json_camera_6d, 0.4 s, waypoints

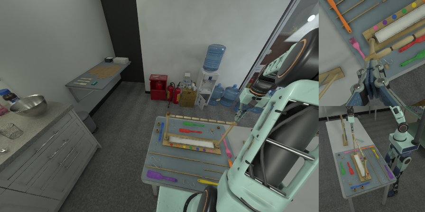R 463 71 626, 0 74 67, -91 -28 31, 0. Base. Camera 1599, 0 -74 -67
{"arm": {"position": [0.463, 0.071, 0.626], "rotation": [-0.420, 0.609, -0.673, -0.907, -0.283, 0.310], "gripper": 0.000}, "base": [0.000, 0.000, 0.000]}

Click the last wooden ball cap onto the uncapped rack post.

{"arm": {"position": [0.463, 0.081, 0.635], "rotation": [-0.420, 0.611, -0.671, -0.907, -0.283, 0.310], "gripper": 0.000}, "base": [0.000, 0.000, 0.000]}
